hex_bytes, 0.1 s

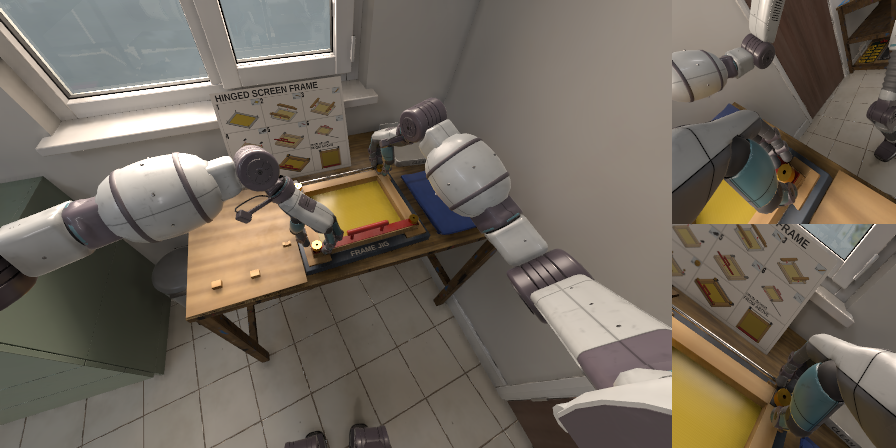R 151 560 657, 2 100 -1, -37 1 93, 34, tips 22 31 153, 34 85 155, 9 86 155. L -53 560 351, -1 100 0, -99 -1 16, 34, tips 22 -31 153, 34 -86 155, 9 -85 154. Base. Head -8 54. Camera 641, 0 80 59, 100 0 0

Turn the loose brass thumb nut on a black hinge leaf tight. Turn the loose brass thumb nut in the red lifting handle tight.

8008008007FD80360EB2E8008008008008008008008008008077FE8058087FB62FB468008008008008067F3800800800800800800800800
